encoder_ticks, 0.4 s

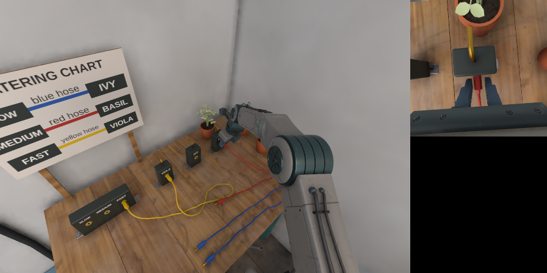R joints -48 56 6 61 8 46 -39, 481 596 924, 3 34 -94, 100 -8 0, 22. Torso joints 532. Base. Head 46 43. Camera -19 210 1549, 51 52 -68, 72 -70 0
1498,2689,2120,2747,2139,2570,1603,22,532,0,0,2048,2569,2537

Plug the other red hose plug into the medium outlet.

1518,2634,2143,2804,2136,2580,1561,37,532,0,0,2048,2569,2537
